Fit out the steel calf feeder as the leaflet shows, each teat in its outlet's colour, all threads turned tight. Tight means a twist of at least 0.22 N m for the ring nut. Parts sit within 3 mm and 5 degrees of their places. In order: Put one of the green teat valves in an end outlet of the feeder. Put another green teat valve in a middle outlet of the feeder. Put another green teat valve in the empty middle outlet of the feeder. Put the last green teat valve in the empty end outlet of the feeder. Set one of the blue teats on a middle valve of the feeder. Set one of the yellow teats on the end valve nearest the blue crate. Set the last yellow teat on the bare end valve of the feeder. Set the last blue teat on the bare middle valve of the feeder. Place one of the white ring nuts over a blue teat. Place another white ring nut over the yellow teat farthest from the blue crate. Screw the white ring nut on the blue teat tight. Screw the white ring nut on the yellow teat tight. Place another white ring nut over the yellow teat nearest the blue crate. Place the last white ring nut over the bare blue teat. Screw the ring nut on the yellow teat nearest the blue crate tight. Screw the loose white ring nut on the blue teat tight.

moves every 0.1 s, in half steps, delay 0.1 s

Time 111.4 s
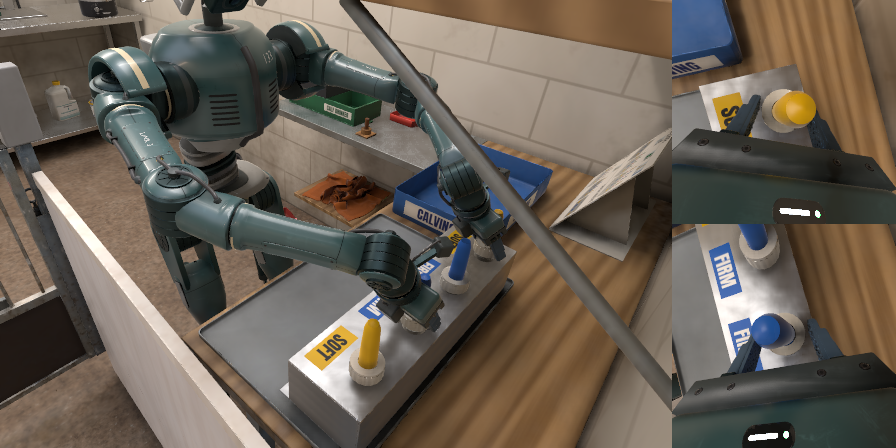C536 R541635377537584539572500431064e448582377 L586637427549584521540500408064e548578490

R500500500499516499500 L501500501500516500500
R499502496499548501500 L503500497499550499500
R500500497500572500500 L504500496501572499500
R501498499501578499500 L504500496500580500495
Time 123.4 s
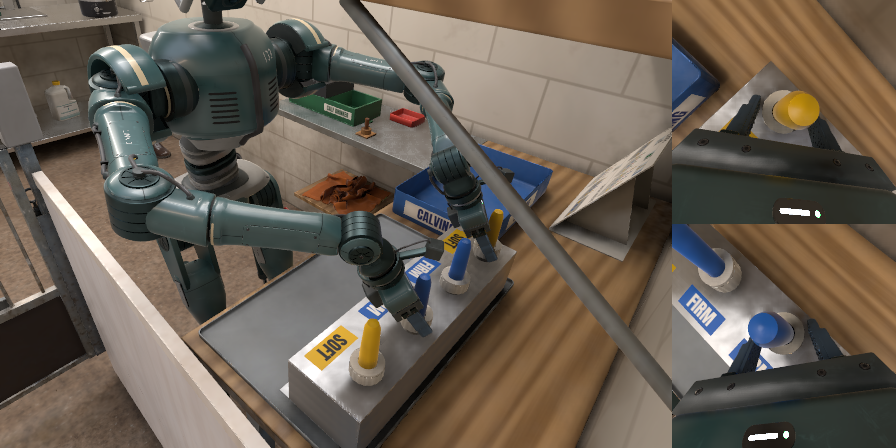C536 R541636376552584515530499404063e438580372 L586637426554584495491500400063e554575504

R501500504500418500500 L498500504500422500500
R498500504500432500500 L499500501499434499500
R497500503499456499487 L499500501499456499487
R500500500499492499500 L499500501500492500500
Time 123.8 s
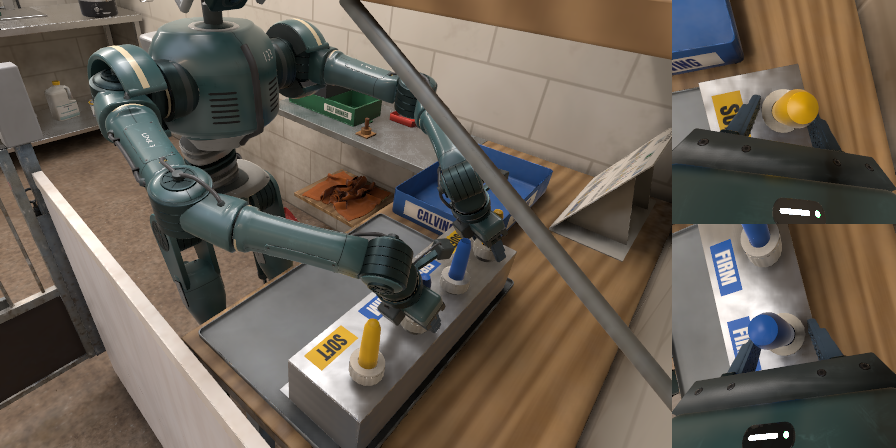C536 R541636377537584540573500432062e449583379 L586637427549584523542500409063e547578488

R500500497499526499500 L500500500500528500500
R500500497500556500493 L503500497500558500500e533484559
R500500497500574500500 L504500496500576500493
R500500497500580500500 L504500496500580500500
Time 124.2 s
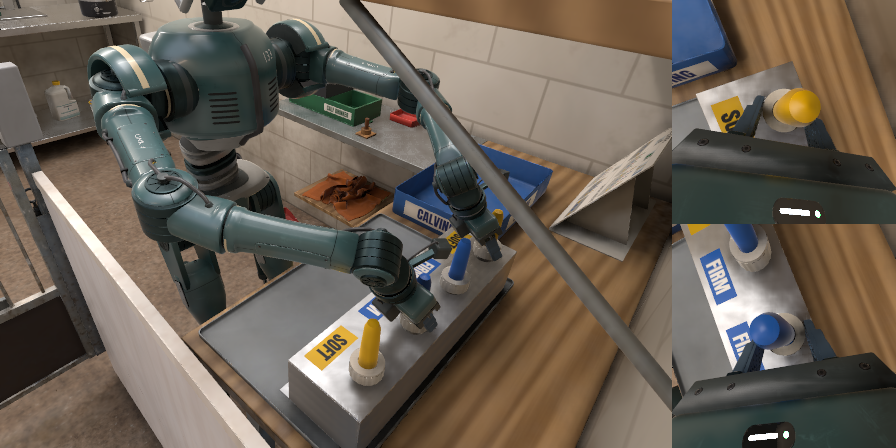C536 R541636376546584529555500416054e445583376 L586637427553584510518500402054e550577492

R499500499501576501500 L503500497500578500500
R499500499501576501500 L503500497500576500500
R499500499501574501500e499480499 L503500497503574500500
R497500500503574500500e510502505 L503502497503576500500
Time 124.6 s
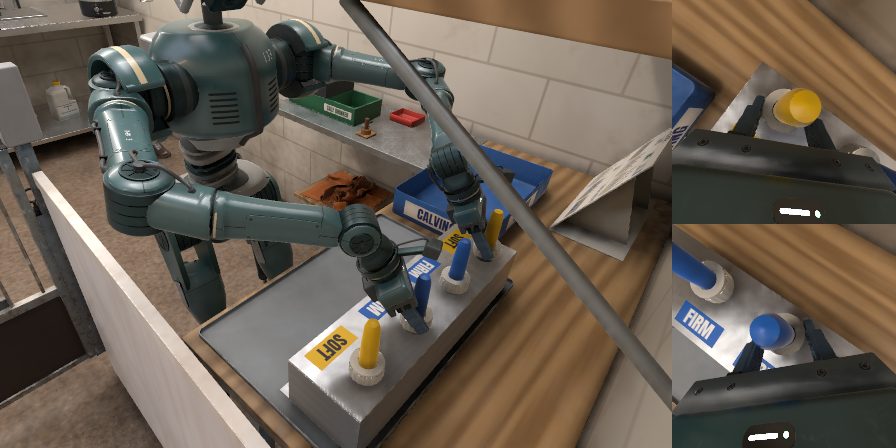C536 R541636376554584500501499400054e438578371 L586637426550584479463500407054e556575509

R497500500503580500500 L503502497501582499500
R497500500503586500500 L503502497501586499500
R497500500503580500500 L501502499501580499500e504490531
R497500500503574500500 L501502499501574499500
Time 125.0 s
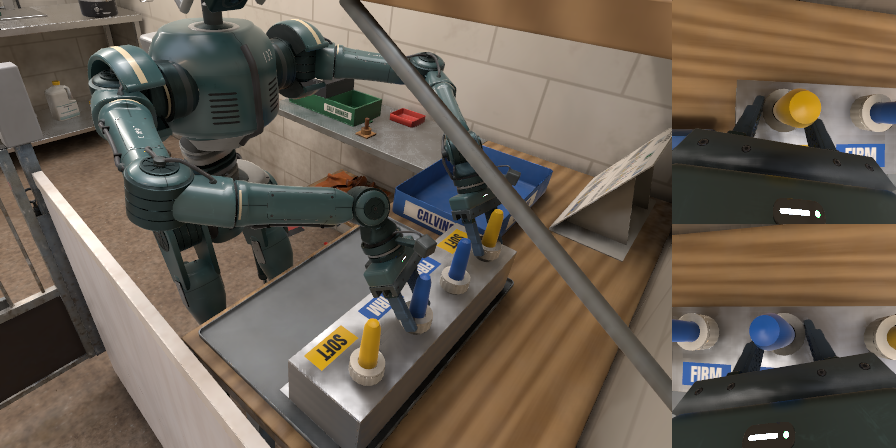C536 R541636375545584469445499417054e443577374 L585637425529584455417499445054e558575522

R497500500503572500500 L501502499501572499500
R497500500503574500500 L501502499501572499500
R497500500501574499500 L500502500501574499500
R496500498501578499500 L500502500500578500500
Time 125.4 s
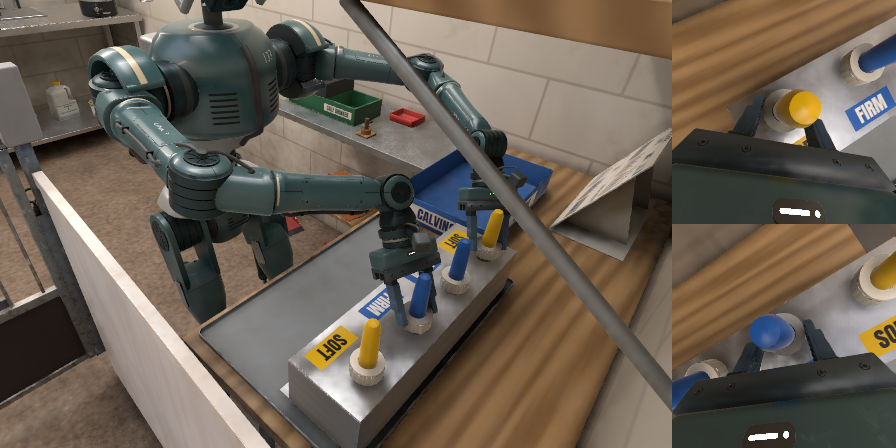C536 R541636375523584451410499457054e455578382 L585637425502584446400499495054e558576524

R496500498501580499500 L499502501500580500500
R497500500501566499500 L499502501499566499500
R497500500500548500500 L500502500499546499500
R499500501499526499500 L501500501500526500500
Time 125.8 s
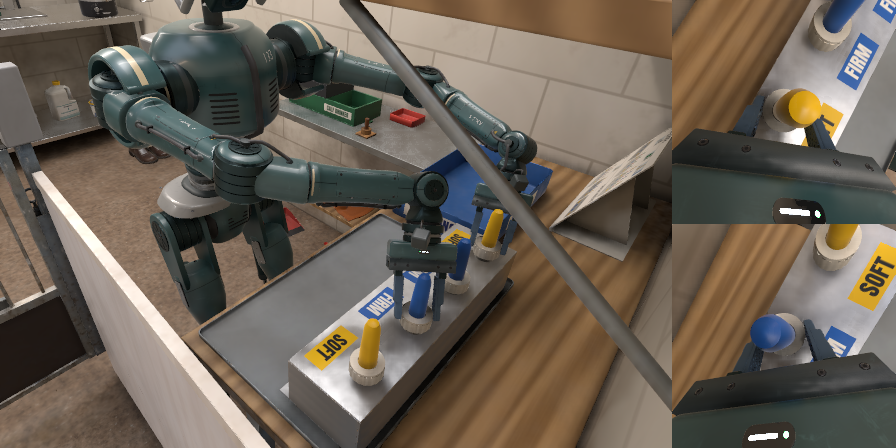C536 R540636375495584446400499507054e467580396 L584637425475584452411500545054e556581515

hold
R500500500
hold
R500500500500496500510 L503500500500496500510
R500500500500482500509 L503502500500482500509
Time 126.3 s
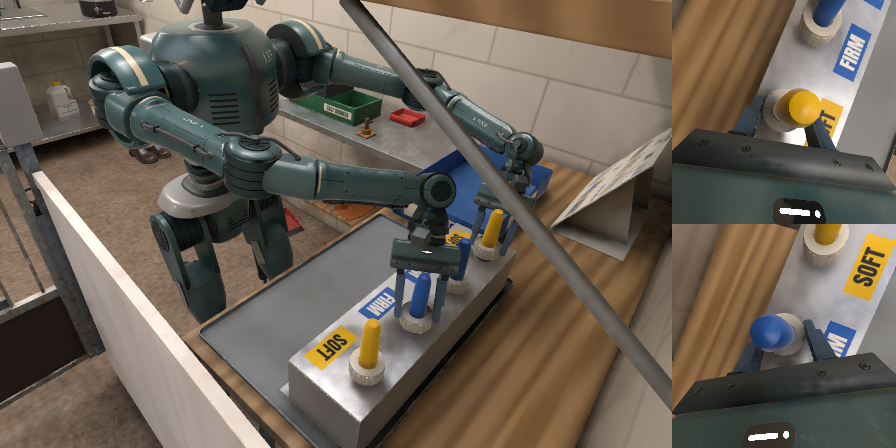C536 R540636375491584446401499514054e470580401 L584637425472584454414500551054e556582511

R501500499500464497500 L504502499499466499500
R503498500500442497500 L504500499499444499500
R503498500500426500500 L504498499500426500500
R501500501500422500500 L503498500500422500500
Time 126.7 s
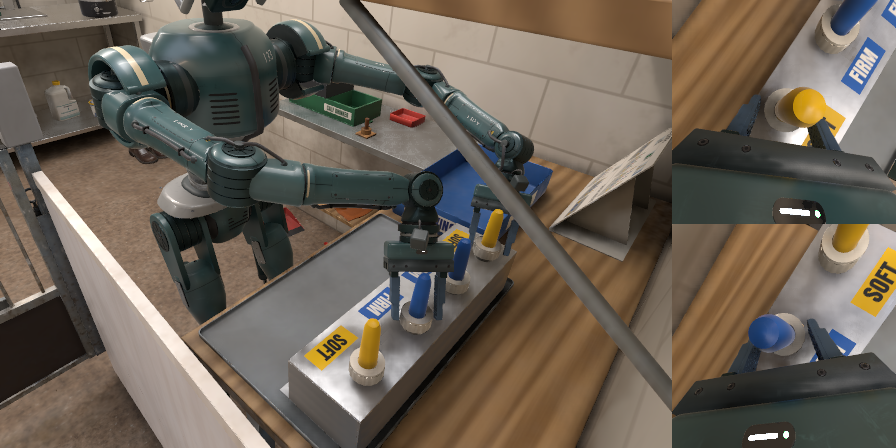C536 R540636375506584446401500489063e464579392 L585638425485584448404500529063e557581518

R501502501500426500500 L503498500500424500500
R503500503500428500500 L503500500499426501500
R503500503500430500500 L503500500499428501500e500488494
R503500503500428500500 L504500502499426501500
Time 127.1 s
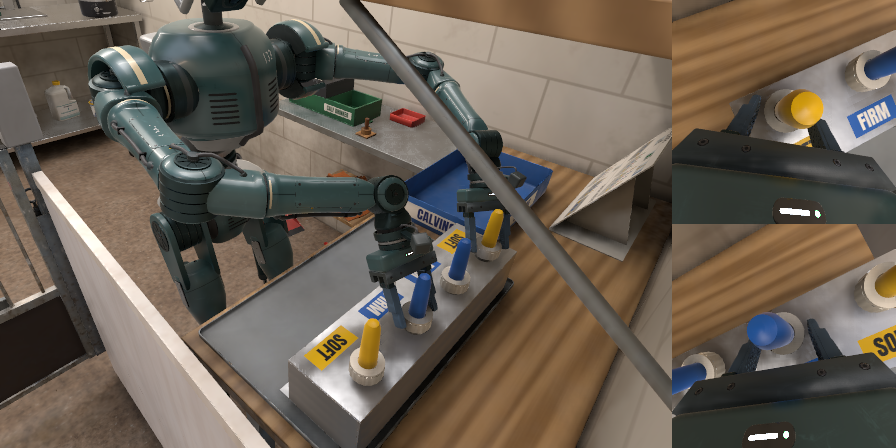C536 R541636375533584457422499438063e451578379 L585638425514584448403500474063e558575524

R501500501500422500500 L504500502499420499500
R501500501500418500500 L504500502499416499500
R501500501500418500500 L503498500500416500500
R501500501500422500500e481504490 L503500503499420501500
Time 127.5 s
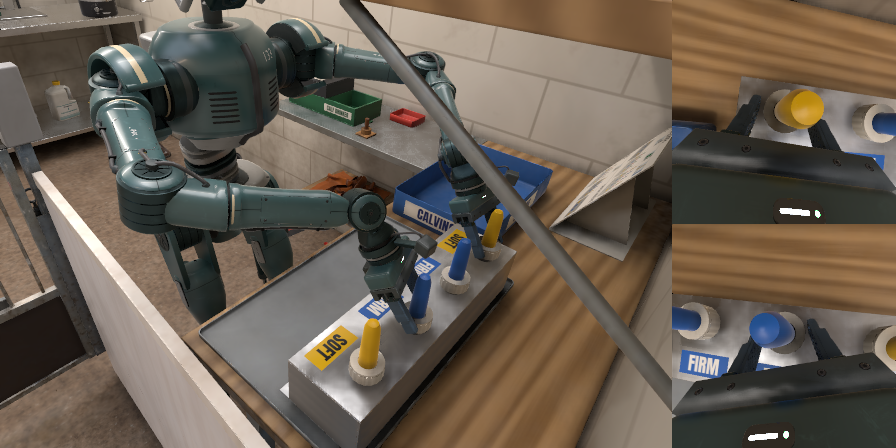C536 R541636375551584482468499405063e440578373 L586638426540584464433500426063e557574518

R503500503499424499500 L501500504499424499500
R500500503499426499500 L501500504500424500500
R498502504500424500500 L500500503499424501500
R500500503499420501500 L497502503500422500500
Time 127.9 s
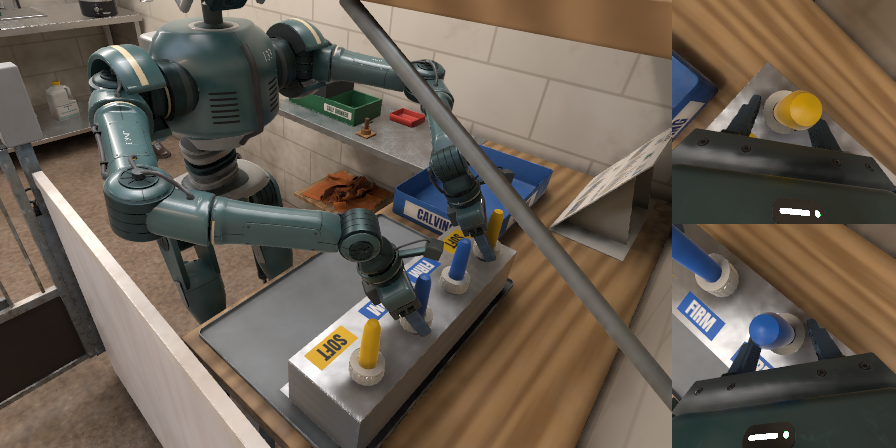C536 R541636376553584512523500403063e438581372 L586637426554584492485500401063e554575504

R500500503497420500500 L498502504500422500500
R498500504499432499500 L497500503500434500500
R497502503500454500487 L497500503500456500487
R500500500500492500500 L499500501499492499500
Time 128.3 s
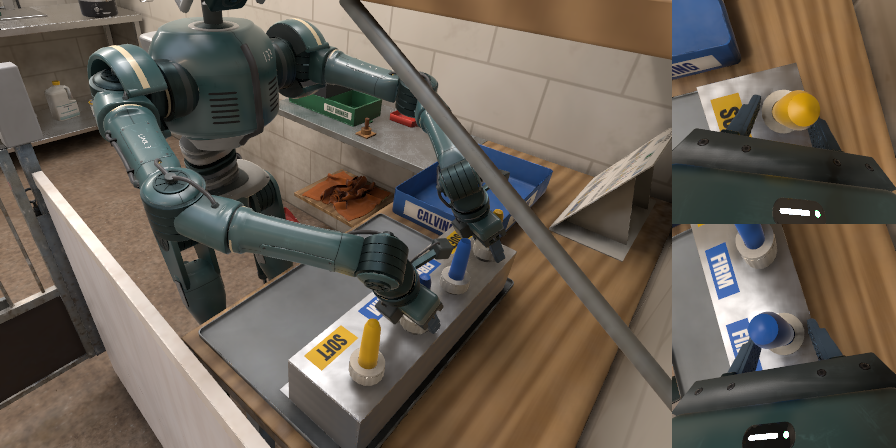C536 R541636377538584538571500429063e448584379 L586638427550584521538500408063e547578488

R501500499499526499500 L501500499499526499500
R501500499497556500500 L503500497500558500500
R500500497500574500500 L504500496500576500500e538480579
R501500499501580499494 L504500496500580500494
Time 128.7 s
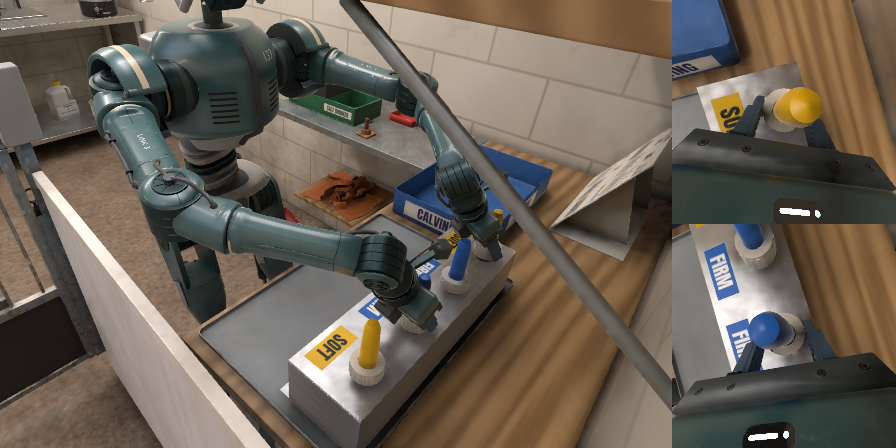C536 R541636377543584532561500420054e445584376 L586638427552584514526500403053e550578492

R499500499500576500500 L503500497501578499500
R499500499500574500500 L503500497500576500500
R499500499501572501500 L503500497500574500500
R499500499501574501500e517488507 L503500497501576499500
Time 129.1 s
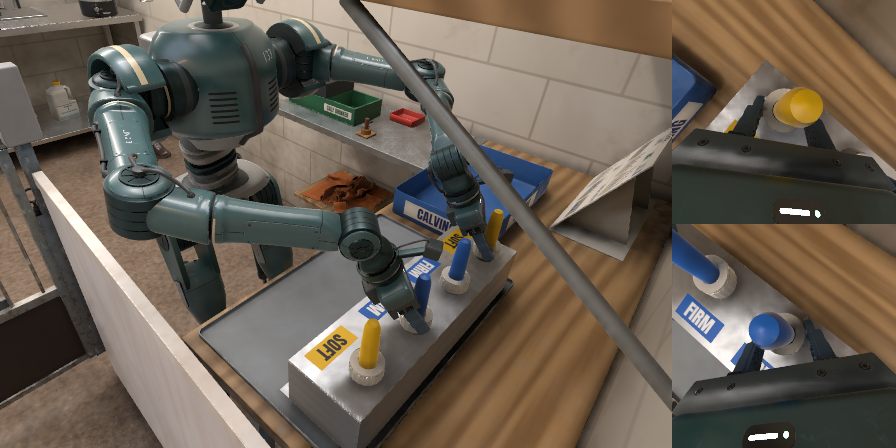C536 R541636376554584503507499400053e437578371 L586638426551584483468499405053e556575509

R497500500501580501500 L503500497501582499500
R497500500503584500500 L503502497501586499500
R497500500503580500500 L501502499501580499500e504490531
R497500500503576500500 L501502499501576499500
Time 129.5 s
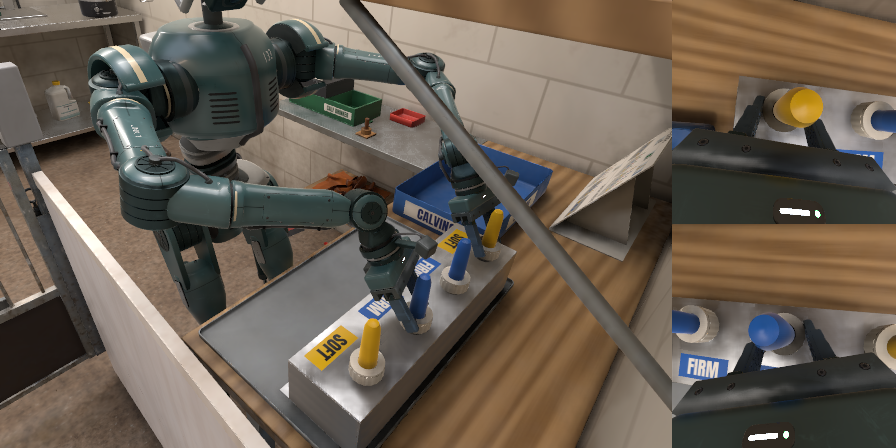C536 R541636375547584473452499413053e443576374 L585638425533584457421499439053e558575522

R497500500503574500500 L501502499501572499500
R497500500503572500500 L501502499501572499500
R496500498501572499500 L500502500501572499500
R496500498501578499500 L500502500500578500500
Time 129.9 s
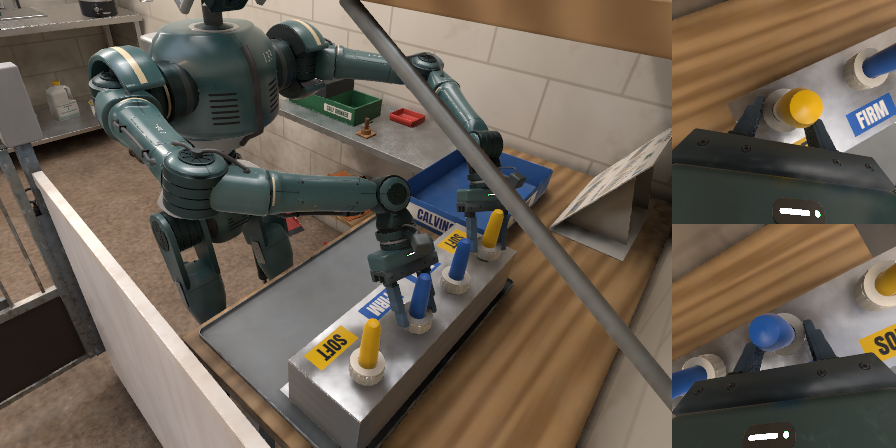C536 R541636375526584452413499450053e455577382 L585638425506584446401499489053e558576524

R496500498501580499500 L500502500500578500500
R497500500501566499500 L499500501500566500500
R497500500500544500510 L500500500500544500510
R497500500500508500500 L501500501500508500500
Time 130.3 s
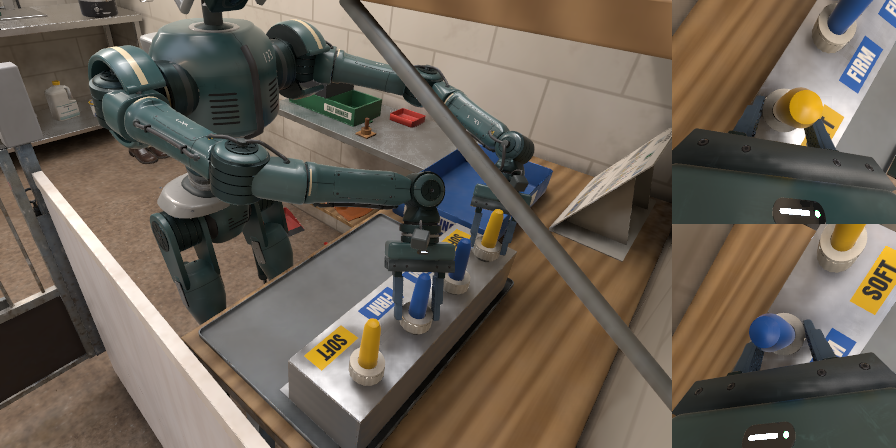C536 R540636375498584446400499503053e467579396 L584638425477584451409500541053e556581515

R501500501500474497500 L503500500500474500500
R503498497500444497500 L504500499500444500500
R503498500500426500500 L506500498499426499500
R501500501500422500500 L503500500499422499500
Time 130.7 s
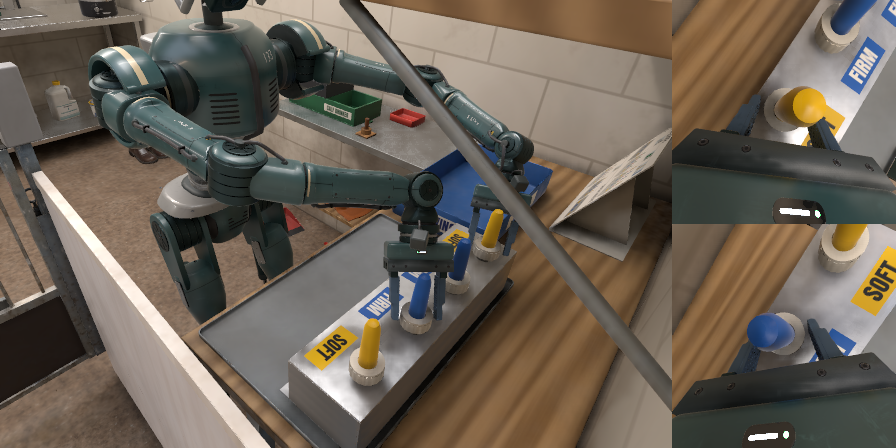C536 R540636375506584446401500489063e464579392 L585638425484584448404500529063e557581518

R503500503500426500500e441488445 L503498500500426500500
R504500502500428500500 L503500500499426501500e502476506
R503500503500430500500 L503500500499428501500
R501502501500430500500e447496464 L504502502499428501500e500498484
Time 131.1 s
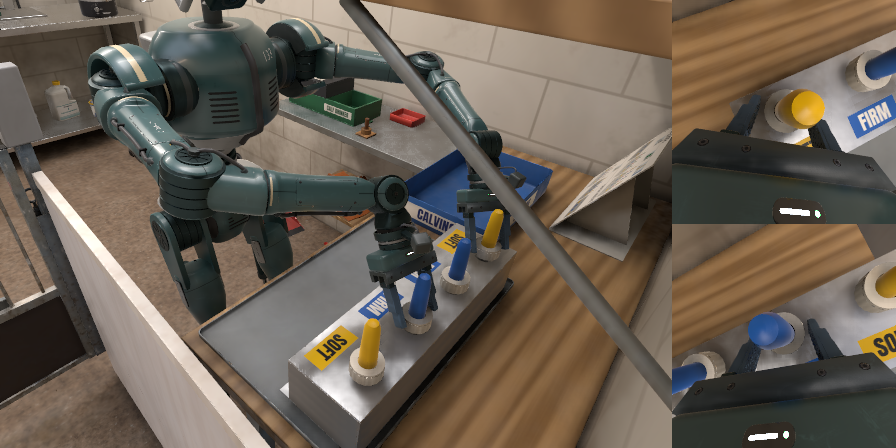C536 R541636375533584457422499438063e451577379 L585638425515584448404500474063e558575524

R503498503501424499500 L506496500500422500500
R501500504500416500500 L503502503500414500500
R500502503500418500500e468500482 L503500500499416499500
R501500499499424499500 L503500503497422500500
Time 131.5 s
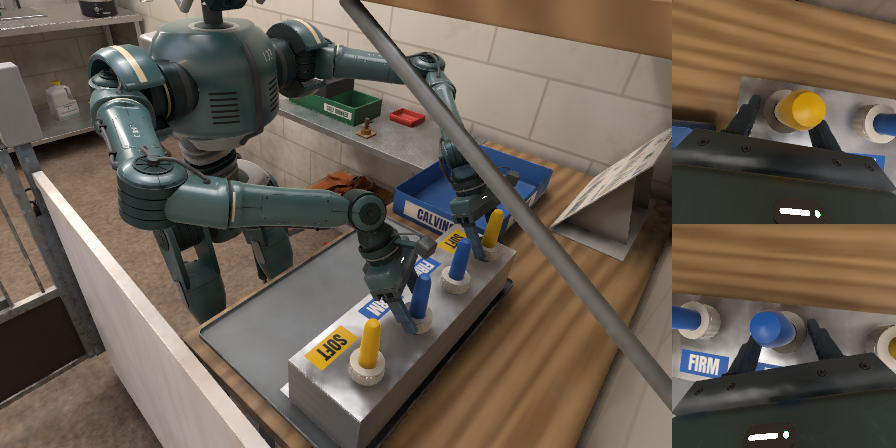C536 R541636376551584483468500405063e440577373 L586638426540584464433500426063e557574518

R501498501499426499500 L501500504499424501500
R500500503500426500500 L500500503500426500500
R500500503499424501500 L500500503500426500500
R500502503497420500500 L498500504500420500500
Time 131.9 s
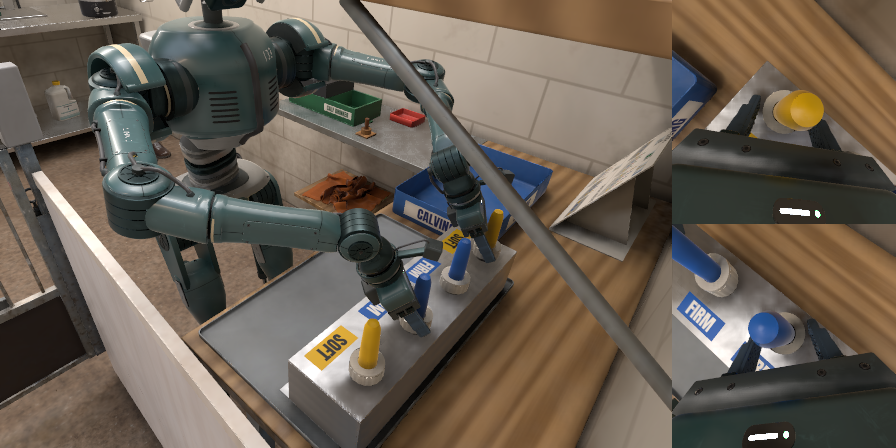C536 R541636376553584512523500403063e438579372 L586638426553584491484500401063e554575504

R501502504499420499500 L498500504500420500500
R498502504500432500500 L497500503500434500500
R500500503500454500487 L497502503500458500487
R500498500499490499500 L500500503499492499500
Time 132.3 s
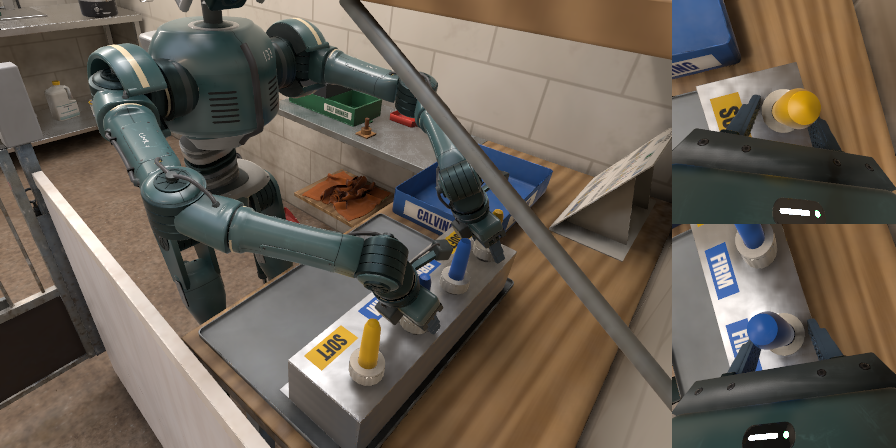C536 R541637377538584538571500429063e449583379 L586638427550584521538500408063e547578488

R499500499497526500500 L501500499500526500500
R499500496499558501500 L503500497500556500493
R501500499500574500500 L503500497500576500500
R501500499501578499500 L503500497500582500500
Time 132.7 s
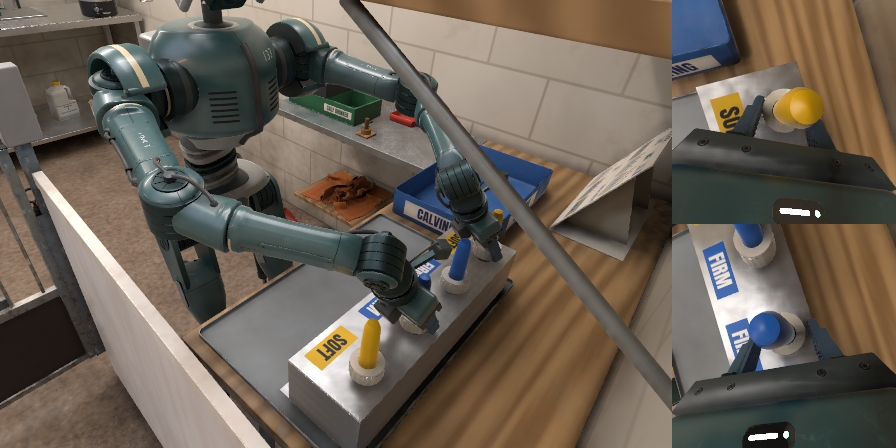C536 R541637376543585532560500420060e445583376 L586638427552584514526500403054e549578492

R501500499501576499493 L503500497500580500500e529482578
R500500500501574499500 L503500497500574500500
R499500499503574500500 L503500497500574500500
R499500499501574501500e514496507 L503500497500576500500
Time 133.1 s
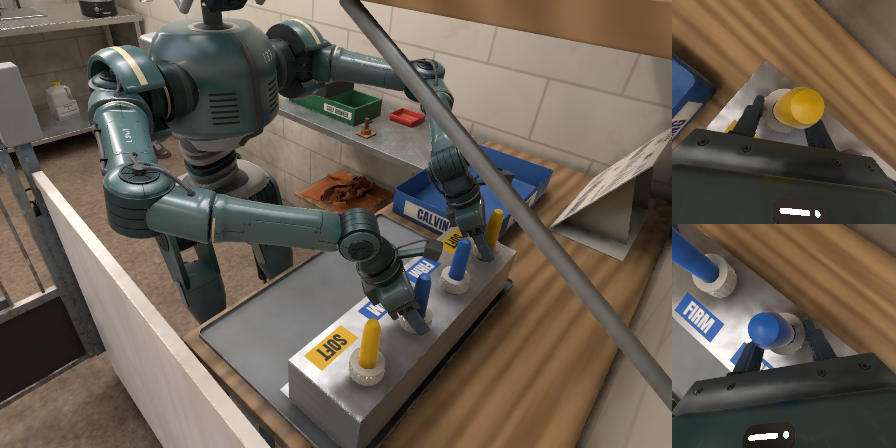C536 R541637376554584503508499400054e438578371 L586638426551584483469500405054e556575508

R499500499501582501500 L503500497501582499500
R499500499503586500500 L501500499501586499500
R499500499503580500500 L501500499501580499500e504492534
R497500500503574500500 L501500499501574499500
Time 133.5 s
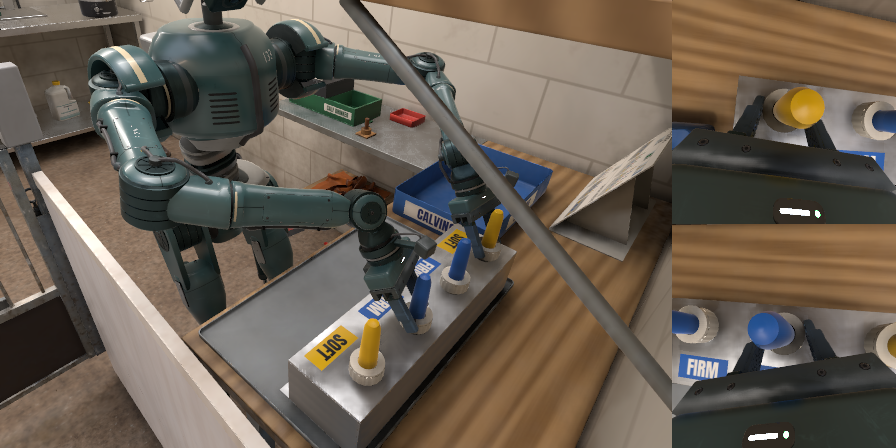C536 R541636375547584472451499413054e443577374 L585638425533584457421499439054e558575521

R497500500503572500500 L501500499501572499500
R497500500503572500500 L500500500501572499500
R496500498503574500500 L500500500501574499500
R496500498503578500500 L500500500500578500500
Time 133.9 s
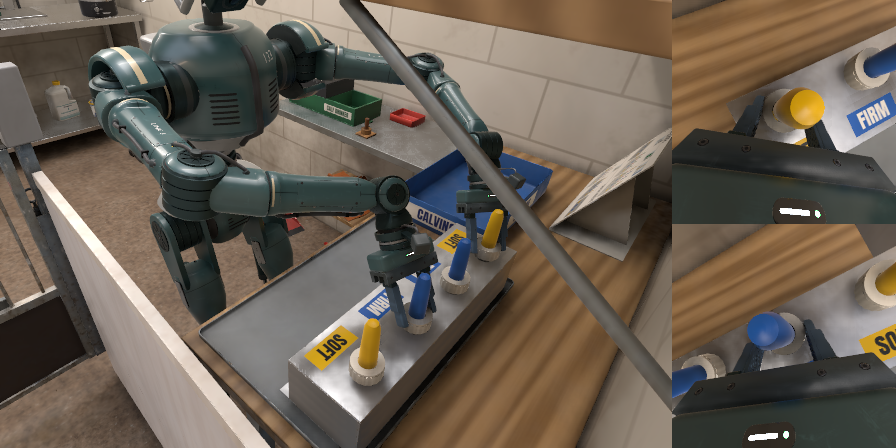C536 R541636375527584452413499450054e454578382 L585638425506584446401499488054e558576524

R496500498500580500500 L499500501500578500500
R496500498500566500500 L499500501500566500500
R497500500500548500500 L500500503500548500500
R497500500500524500500 L501500501500526500500
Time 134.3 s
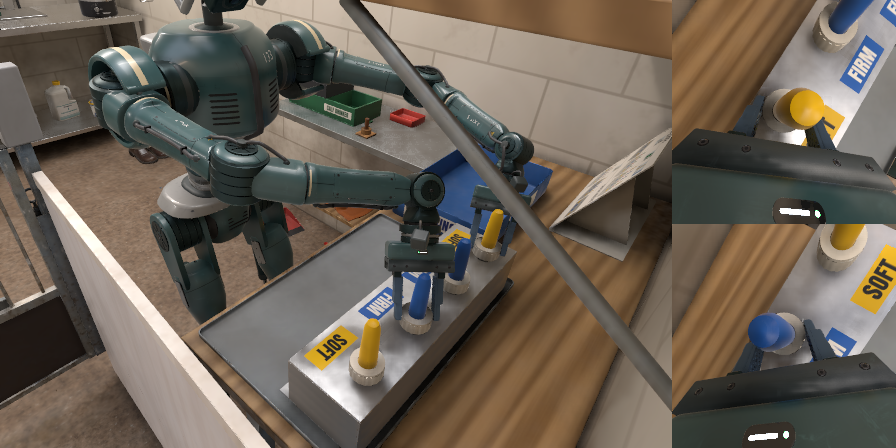C536 R540636375498584446400499503054e467580396 L584638425477584451409500541054e556582515

R499500499500508500500 L501500501
hold
hold
R500500500500484500510 L503500500500482500510
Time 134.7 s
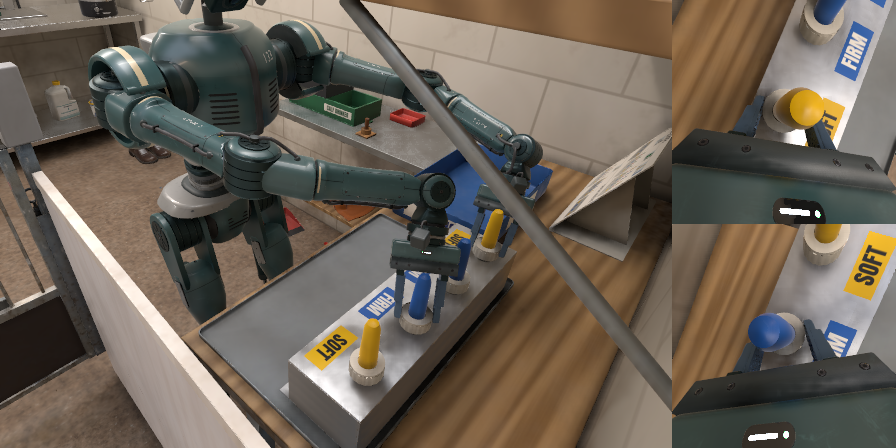C536 R540636375492584447401499514054e470580400 L584638425472584454414500552054e556582510

R500500500500464500509 L504500499500464500509
R501500499500440500500 L506500500500442500500
R503500500500424500500 L504500499499426499500
R501500501500422500500 L503500500499422499500
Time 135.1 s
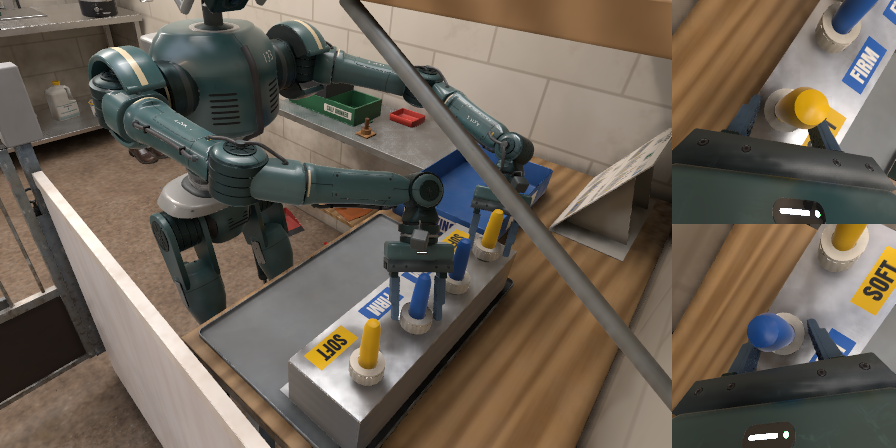C536 R540637375505584446401499490063e464579392 L585638425484584449404500529063e557581518

R503500503500426500500 L503498500499424501500
R503500503500428500500 L504498499499428501500
R501500501501430499500 L503500500499428501500e500488494
R501498501501428499500 L503500500500426500500
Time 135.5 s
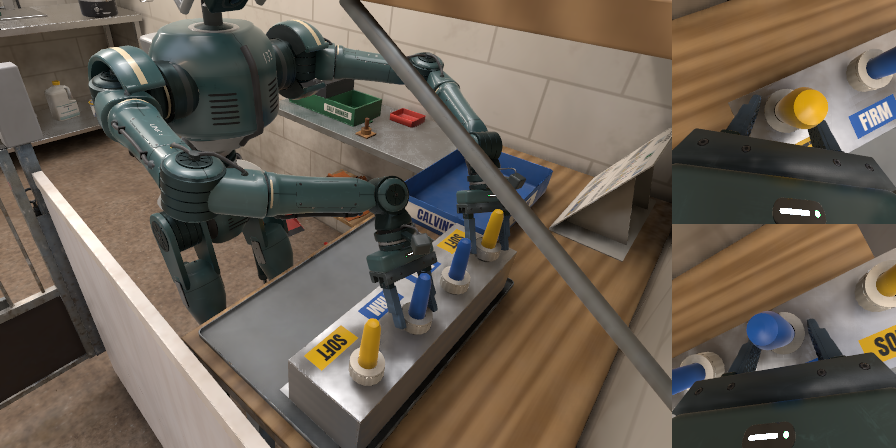C536 R541637375533584457422499438063e451578379 L586638425514584448403500474063e558575524

R503500503500422500500 L504500502500420500500
R503502503500418500500 L505502503500416500500
R501500501500418500500e462500481 L504500502497416500500
R501500501499422499500 L501498501497420500500
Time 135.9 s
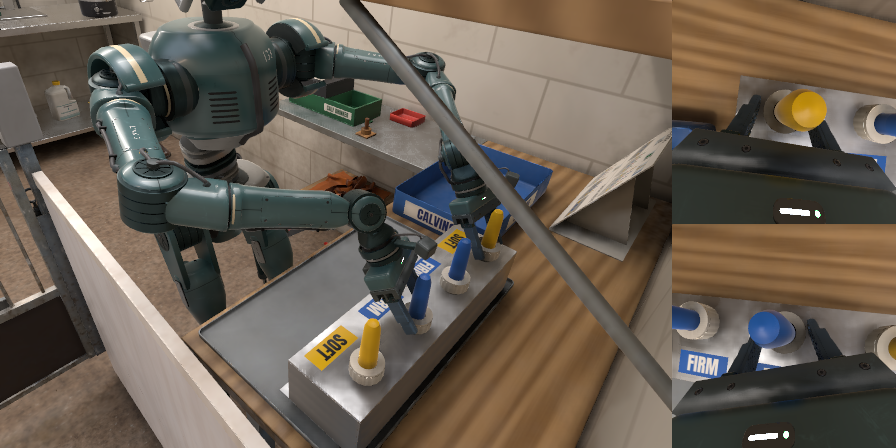C536 R541637376551584482468500405063e440578373 L586639426540584464433500426063e557574518

R501498501499424499500 L501498504500424500500
R500500503500424500500 L501500504500424500500
R500500503500424500500 L498502504500424500500
R501502504497422500500 L498502504500422500500e469504423
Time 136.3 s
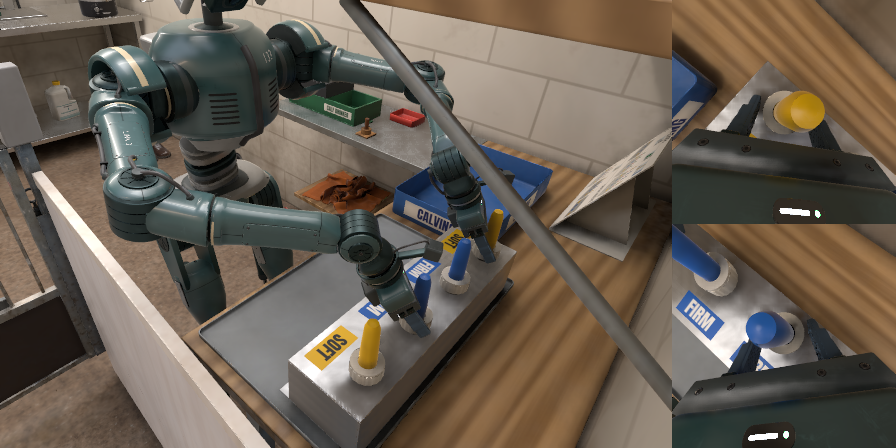C536 R541636376552584513523500403063e438581372 L587638426553584492484500401063e554576504

R500500503497420500500 L498500504500422500500
R498500504499432499500 L497500503499436499500
R498502504499456499486 L497500503500456500486
R499502501500492500500 L499500501500492500500
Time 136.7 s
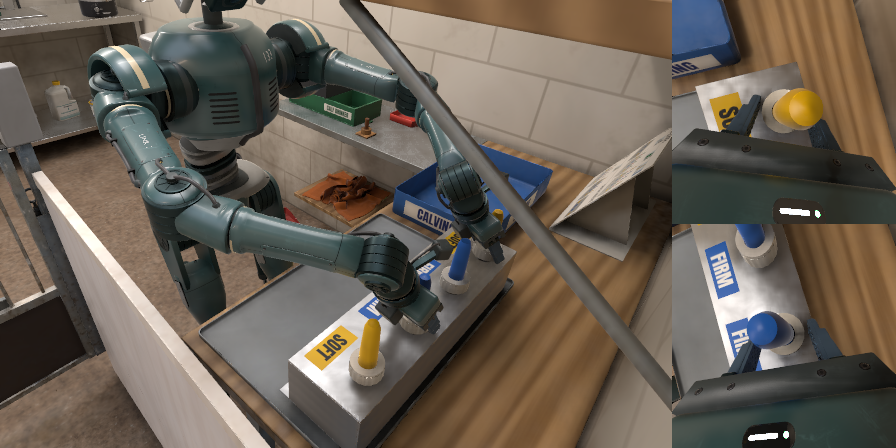C536 R541636377538584539571500430063e449584379 L586639427550584521538500408063e547578488

R500500497500524500500 L501500499500526500500
R499500496499554501500 L504500499500556500500
R499500496499576501500 L503500497500576500500
R499500496500580500493 L504500496500580500492
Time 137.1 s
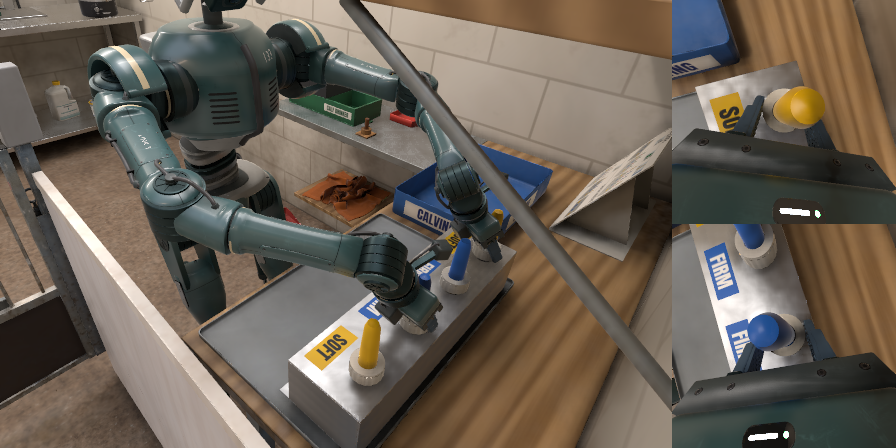C536 R541637377543584533561500421054e445584376 L586639427552584514526500403054e549577492

R497500497501576499500 L503500497500578500500
R496500498500576500504 L503500497500576500500
R496500498501574501500e497482497 L503500497500576500500
R496500498501576501500 L503500497501578499500
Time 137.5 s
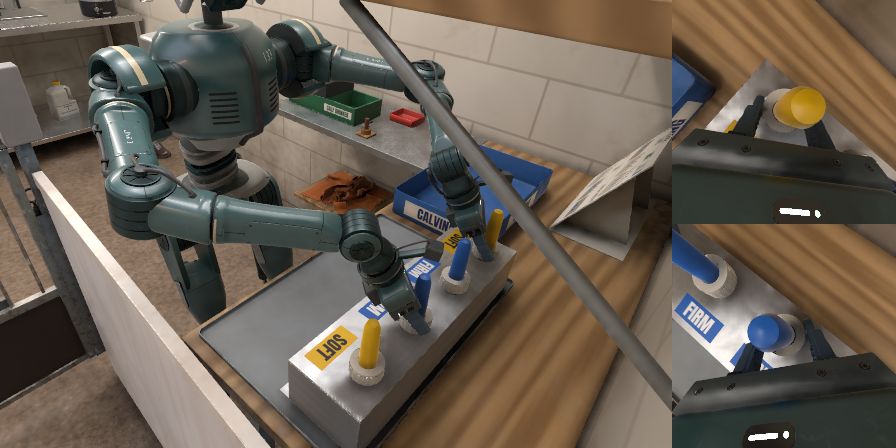C536 R542637376554584503508499400053e438578371 L586639426551584483469500405053e556575508

R494500500501580501500 L503502497501582499500
R494500500503582500500 L503502497501582499500e505494551
R494500500503578500500 L501502499501584499500
R494500500503574500500 L499502501501580499500e501496531
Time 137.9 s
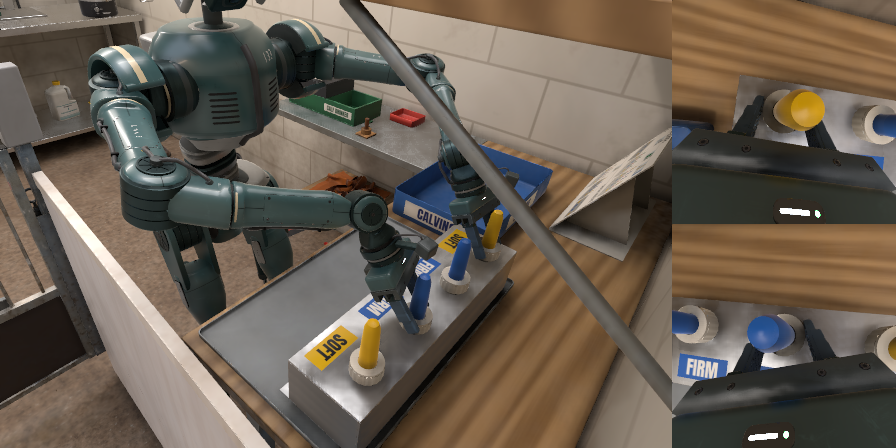C536 R542637375547584473452499412053e443577374 L586639425534584458423499436054e558575520

R494500500503572500500 L498502504501578499500
R494500500503572500500 L497500505501578499500
R494500500501570499500 L498500510501574499500
R494498500500570500500 L499500511501572499500
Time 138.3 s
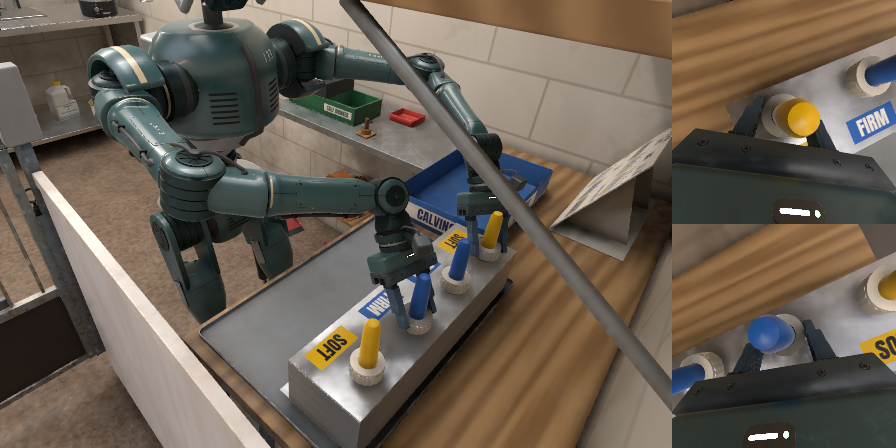C536 R541637374528584454415499447054e454577382 L585639424508584446401499484054e558576523

R496498498500566500500 L501500507499566499500
R497498497501560499490 L500500506499560499500
R497500497499548499500 L501500501499550499500
R497500497499536499500 L500500497499538499500
